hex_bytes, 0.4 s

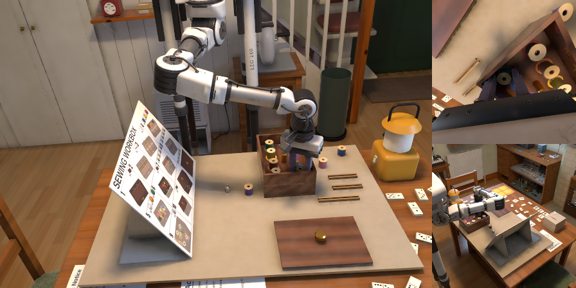R 192 690 852, 1 100 0, -87 0 50, 34. Base. Camera 789, -5 56 83, 100 9 0

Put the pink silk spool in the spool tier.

7FF7FE70B8008008009A3800800800
